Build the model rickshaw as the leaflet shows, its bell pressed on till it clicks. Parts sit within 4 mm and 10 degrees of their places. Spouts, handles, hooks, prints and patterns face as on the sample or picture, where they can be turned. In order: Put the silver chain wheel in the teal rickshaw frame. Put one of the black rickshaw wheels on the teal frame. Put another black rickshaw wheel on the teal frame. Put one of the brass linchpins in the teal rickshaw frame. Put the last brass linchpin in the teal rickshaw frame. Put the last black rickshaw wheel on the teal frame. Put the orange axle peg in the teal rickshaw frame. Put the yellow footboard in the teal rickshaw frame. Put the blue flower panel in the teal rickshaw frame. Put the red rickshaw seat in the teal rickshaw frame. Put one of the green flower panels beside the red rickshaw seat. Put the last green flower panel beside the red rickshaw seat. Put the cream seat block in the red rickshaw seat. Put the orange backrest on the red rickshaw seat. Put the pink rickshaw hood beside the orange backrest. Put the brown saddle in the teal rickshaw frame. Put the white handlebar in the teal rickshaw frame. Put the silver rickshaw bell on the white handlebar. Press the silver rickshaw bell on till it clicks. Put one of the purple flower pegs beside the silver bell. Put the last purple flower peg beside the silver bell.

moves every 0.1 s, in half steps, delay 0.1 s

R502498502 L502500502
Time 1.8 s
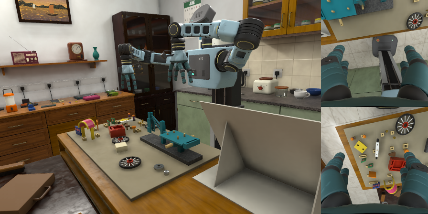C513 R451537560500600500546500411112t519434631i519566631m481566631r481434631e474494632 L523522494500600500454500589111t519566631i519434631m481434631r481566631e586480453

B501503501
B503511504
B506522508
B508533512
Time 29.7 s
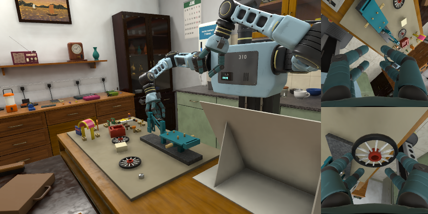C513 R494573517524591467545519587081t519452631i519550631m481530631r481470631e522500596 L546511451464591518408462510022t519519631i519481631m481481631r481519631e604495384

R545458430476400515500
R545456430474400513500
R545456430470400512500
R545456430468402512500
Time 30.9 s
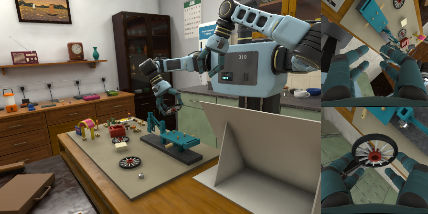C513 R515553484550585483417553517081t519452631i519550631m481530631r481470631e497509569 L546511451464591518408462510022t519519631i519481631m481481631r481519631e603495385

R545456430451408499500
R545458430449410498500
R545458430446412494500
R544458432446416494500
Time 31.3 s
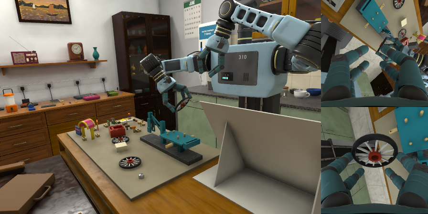C513 R522546473557581489423549460081t519452631i519550631m481530631r481470631e492511555 L546511451464591518408462510022t519519631i519481631m481481631r481519631e603495385

R543460437448422494500
R540462443450428494500
R535464452454436493500e500506427
R531464459460444492500e502502436
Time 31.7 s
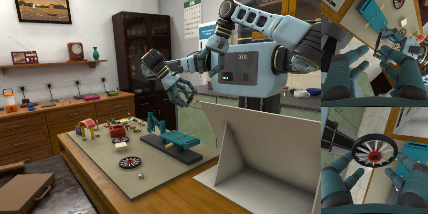C513 R528539462564577494452534419081t519452631i519550631m481530631r481470631e490514540 L546511451464591518408462510022t519519631i519481631m481481631r481519631e603495385

R527462470468456494500
R524464479477470496500
R516472489
hold
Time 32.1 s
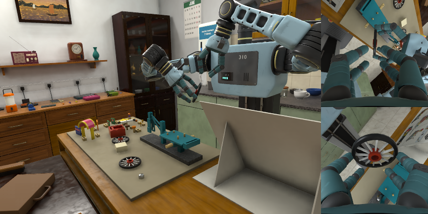C513 R533534457568573498478517404081t519452631i519550631m481530631r481470631e490514531 L546511451464591518408462510022t519519631i519481631m481481631r481519631e603495385

R504492499498498498500
hold
hold
hold
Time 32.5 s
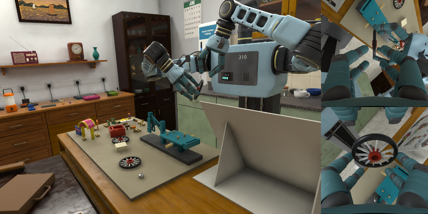C513 R534532456568573498481515403081t519452631i519550631m481530631r481470631e490514530 L546511451464591518408462510022t519519631i519481631m481481631r481519631e603495384

L497516505500500502500
L491532508498500502500
R502500502 L487544509
L485544509
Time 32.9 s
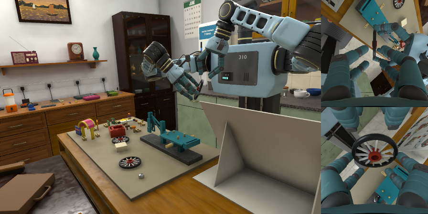C513 R534532456569573498481515403081t519452631i519550631m481530631r481470631e490514530 L545513451463591518408461510022t519519631i519481631m481481631r481519631e603496384

L487536509
L491526508500500502500
L497516505
L500508502
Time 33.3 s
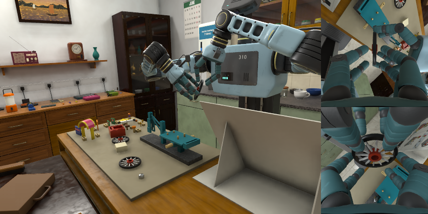C513 R534532456569573498481515403081t519452631i519550631m481530631r481470631e490514530 L542520452463591517409461510022t519519631i519481631m481481631r481519631e602499385

hold
Lt500494500i500505500m500505500r500495500
hold
Lt500494500i500506500m500506500r500495500
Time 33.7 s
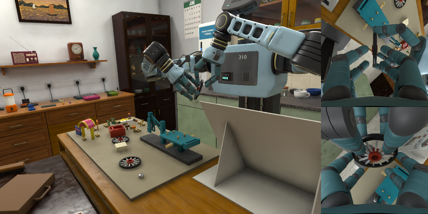C513 R534532456569573498481515403081t519452631i519550631m481530631r481470631e490514530 L542521453462591517409460510020t519518631i519482631m481482631r481518631e602500385

Lt500494500i500506500m500506500r500494500
Lt500494500i500506500m500506500r500495500
Lt500494500i500506500m500506500r500495500
Lt500499500i500501500m500501500r500494500
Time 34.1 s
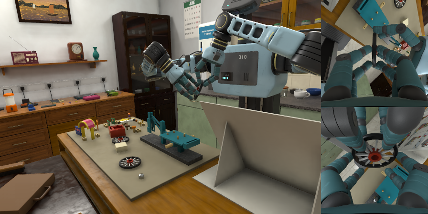C513 R534532456569573498481515403081t519452631i519550631m481530631r481470631e490514530 L542521453462591517409460510006t519510632i519488631m481488631r481512631e602500385

Lt500497499i500503499m500503499r500498499
Lt500491496i500512495m500512495r500490496
Lt500486493i500521489m500521489r500482490
Lt500483491i500526486m500526486r500477487
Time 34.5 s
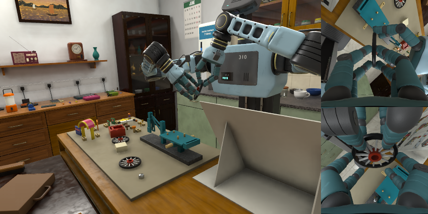C513 R534532456569573498481515403081t519452631i519550631m481530631r481470631e490514530 L542521452462591517409460510004t519509632i519489632m481489632r481510631e602500385

Li500525486
Lm500524486
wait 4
L500498502
hold
hold
hold
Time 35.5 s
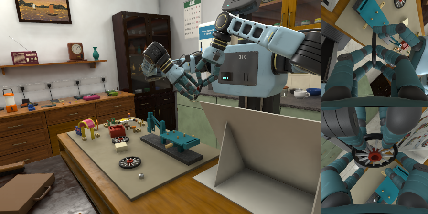C513 R534532456569573498481515403081t519452631i519549631m481530631r481470631e490514530 L542521453462591517409460510001t519508631i519490631m481491631r481509631e602500385

Rt500508500i500488500
Rt500503500i500496500
Rt500499500i500501500m500501500r500499500
Rt500497500i500503500m500504500r500496500
Rt500495500i500505500m500506500r500494500
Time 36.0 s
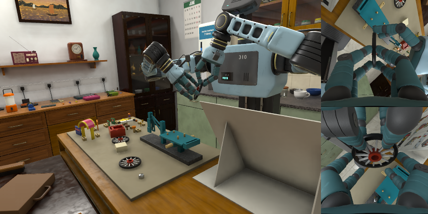C513 R534532456569573498481515403084t518451631i519551631m481531631r481469631e490514530 L542521453462591517409460510001t519508631i519490631m481491631r481509631e602500385

Rt500486500i500515500m500526500r500474500
Rt500488500i500511500
Rt500496500i500504500m500519500
Rt500503500i500496500
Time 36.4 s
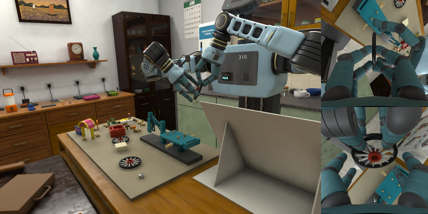C513 R534532456569573498481515403109t518438631i519563631m481552631r481448631e490514530 L542521453462591517409460510001t519508631i519490631m481491631r481509631e602500385

Ri500495500r500496500
hold
Rm500501500
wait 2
R488482502 L501482494500498498500
R470468504500500502500 L495468485501496496500
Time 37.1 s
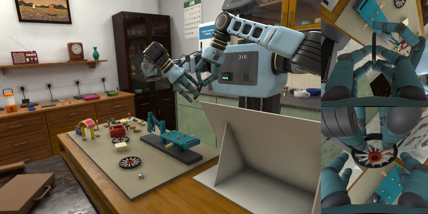C513 R534532456569573498481515403099t518442631i519558631m481558631r481442631e490514530 L542521453462591517409460510001t519508631i519490631m481491631r481509631e602500385

R443458511505502507500 L468468470502490491500
R421460522511504516500 L435478458504482487500
R399470534519508523500 L404490448502474481500
R382482544524510530500 L384498439502470479500
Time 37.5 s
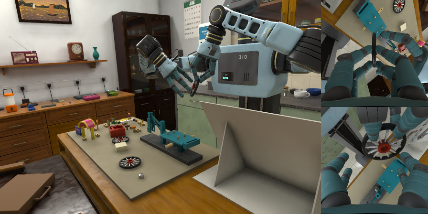C513 R524526458565576499479517404099t518442631i519558631m481558631r481442631e490510530 L536516447466593517406465504001t519508631i519490631m481491631r481509631e600498386

R372490552525512534500e497448517 L375506437502468477500e459490530
R368494557525514536500e500434522 L375516435500466478500e431480554
R369494559526514538500e503430524 L386544441500464478500
R369496559524516538500e506426521 L402574450498464478500
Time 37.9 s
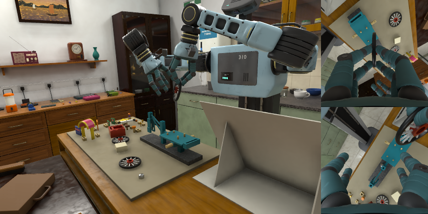C513 R503524465551586506469525409099t518442631i519558631m481558631r481442631e489503533 L516518437477596513403478487001t519508631i519490631m481491631r481509631e591495392

R369496559524516538500e509430515 L425606460496464480500
R367500559522516540500e510436510 L445626470496464480500
R371512558520516541500e507458507 L459638478494464481500
R376530555520518541500e505480505 L468642482494464481500
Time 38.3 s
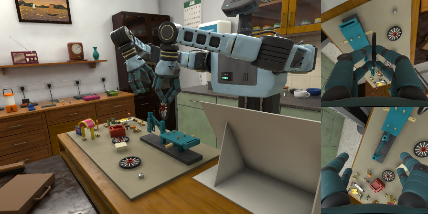C513 R481525475534593513455529415099t518442631i519558631m481558631r481442631e491492536 L504534431487599509406491468001t519508631i519490631m481491631r481509631e582498400

R391560548518518541500 L470640483495466483500
R406586541517518544500 L473634485493468483500
R425610533517516544500 L480620490493470485500
R438624528515516544500 L489604494493474487500
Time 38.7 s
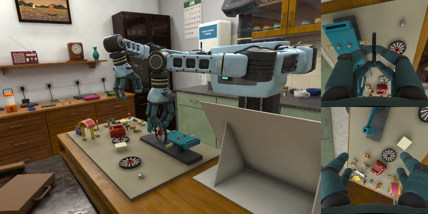C513 R463535482516597520441525423099t518442631i519558631m481558631r481442631e491490538 L498556428497600505413500451001t519508631i519490631m481491631r481509631e576506407

R448632525512516542500 L505576505494480491500
R451634522510516543500 L519552513497486495500
R455632521509516543500 L519526515
R459628518506514542500
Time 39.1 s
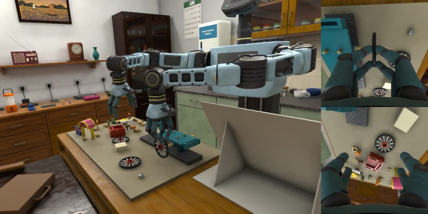C513 R453555486496596527429516431099t518442631i519558631m481558631r481442631e490497540 L498569429502600502419503442001t519508631i519490631m481491631r481509631e573511412

R463616518505514538500
R469602516504510532500e497534486
R478584514503508524500e500526488 Lt500485492i500525485
R488566511500504518500
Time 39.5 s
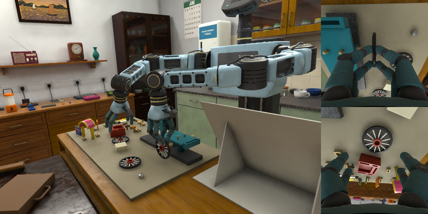C513 R446574489480593532422504437099t518442631i519558631m481558631r481442631e489503540 L499570429502600502419503441001t519508631i519490631m481491631r481509631e573512412

R495544507
hold
hold
R502500502500500500500
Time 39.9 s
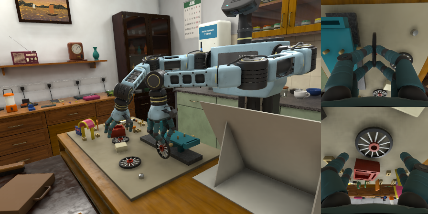C513 R445581490475591532421499438099t518442631i519558631m481558631r481442631e489505539 L499570429502600502419503441001t519508631i519491631m481491631r481509631e573512412

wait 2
R504498499
hold
L506498499
R504498499
hold
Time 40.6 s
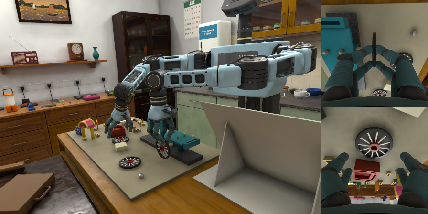C513 R445581490475591532421500439099t518442631i519558631m481558631r481442631e489506539 L499570429502600502419503441001t519508631i519491631m481491631r481509631e573512412

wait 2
L506498501
L511498502
L513498504500500498500
L515498505
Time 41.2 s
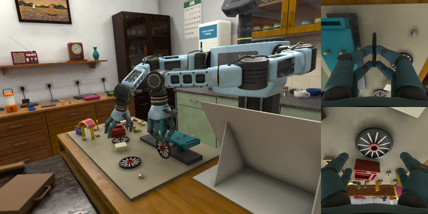C513 R445581490475591532421500438099t518442631i519558631m481558631r481442631e489506539 L500569429502600502419503441001t519508631i519491631m481491631r481509631e574512411

L516498507
L514498509
L514498509
L516498509
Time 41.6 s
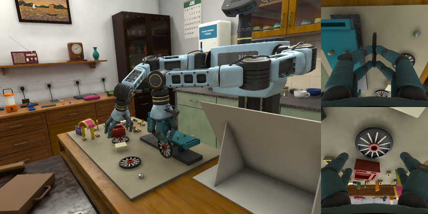C513 R445581490475591532421500438099t518442631i519558631m481558631r481442631e489506539 L502569430503600502419504441001t519508631i519491631m481491631r481509631e575512410

L516498509
L516500509t500485493i500525486r500477487
L514500509
L514500507
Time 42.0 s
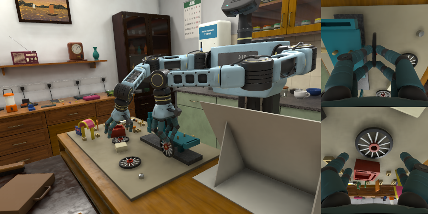C513 R445581490475591532421500439099t518442631i519558631m481558631r481442631e489506539 L504569432503600502419504441001t519508631i519491631m481491631r481509631e576512408

L514498507
L514498507
L516498509
L516498509
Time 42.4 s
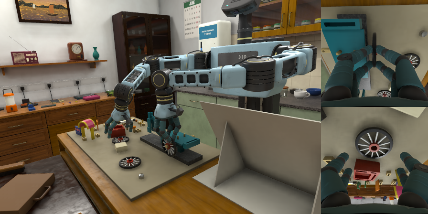C513 R445581490475591532421500438099t518442631i519558631m481558631r481442631e489506539 L505569433503600502419504441001t519508631i519491631m481491631r481509631e576513407

L514500507
hold
hold
hold
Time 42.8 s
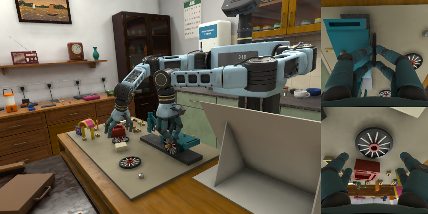C513 R445581490475591532421500438099t518442631i519558631m481558631r481442631e489506539 L507569435503600502419504441001t519508631i519491631m481491631r481509631e577513406

Lt500489495i500519490m500518491r500482491
Lt500496498i500507497m500506497r500494497
Lt500501500i500499500m500499500r500501500
Lt500503500i500497500m500497500r500503500
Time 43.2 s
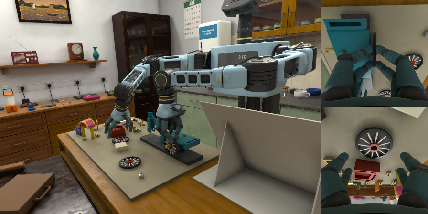C513 R445581490475591532421500438099t518442631i519558631m481558631r481442631e489506539 L507570435503600502419504441002t519509631i519490631m481490631r481509631e577513406

Lt500505500i500495500m500495500r500505500
Lt500507500i500494500m500494500r500506500
Lt500505500i500496500m500496500
Lt500502500i500498500r500502500
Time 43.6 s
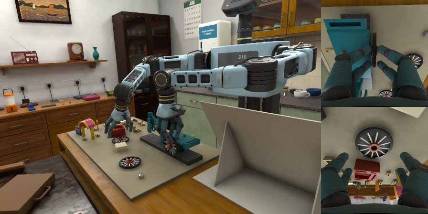C513 R445581490475591532421500438099t518442631i519558631m481558631r481442631e489506539 L507570435503600502419504441012t519514631i519485631m481486631r481514631e577513406

hold
hold
R502512502500502500500 L504476501
R503526504500506500500 L507454503500502502500t500503500i500497500m500497500r500503500
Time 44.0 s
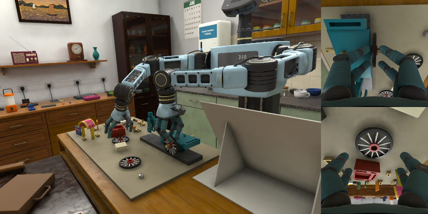C513 R445581490475591532421500439099t518442631i519558631m481558631r481442631e489506539 L507569435503600502419504441016t519516631i519484631m481484631r481516631e577513406

R501536504 L512434510504512509500
R499538506 L522428518505524515500
R499530504 L530426527506534521500
R501522504t500506500i500494500m500494500r500506500 L537428531507540525500
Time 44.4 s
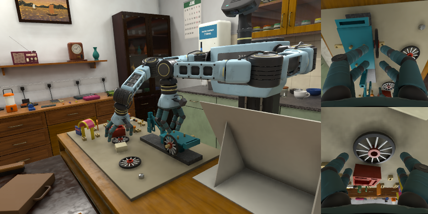C513 R445587491476591533420500441099t518442631i519558631m481558631r481442631e489508538 L509560437498600504415500448022t519519631i519481631m481481631r481519631e579510403

R500512502t500512500i500488500m500488500r500512500 L540430537507542527500
R502506502t500512500i500488500m500488500r500512500 L542434539507542527500
Rt500512500i500488500m500488500r500512500 L543434541505542527500
Rt500499500i500501500m500488500r500512500 L543436541503542528500
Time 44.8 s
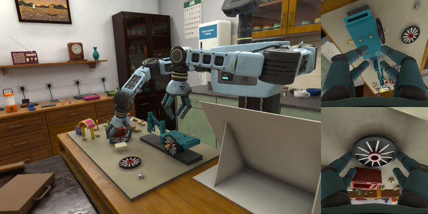C513 R444589491476591532420500441083t518451631i519550631m481547631r481452631e489509537 L514549442484598509406488468022t519519631i519481631m481481631r481519631e585507396

Rm500488500r500512500 L543436541502542530500
Rt500504500i500494501m500499500r500502500 L543436541500542531500
Rt500509500i500488501m500497500r500503500 L543436541498542531500
Rt500513500i500483500m500493499r500507499 L543436541496540531500
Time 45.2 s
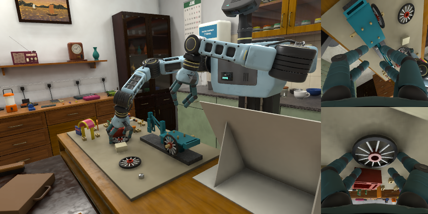C513 R444589491476592532420500441083t518451631i519551631m481538631r481462631e489509537 L520538449470594515405472490022t519519631i519481631m481481631r481519631e591505391

Ri500482500m500491499r500509499 L541436543496540531500
L541438543494538532500
Ri500483501r500503500 L541438543494538532500
Rm500499500 L537444544492536532500
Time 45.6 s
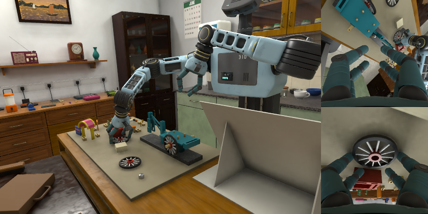C513 R444589491476592532420500441081t518453631i519550631m481530630r481470630e489509537 L526528456458588520411455512022t519519631i519481631m481481631r481519631e595502389

L524464540493528526500
L511488533495520517500
L502502522498512511500
hold
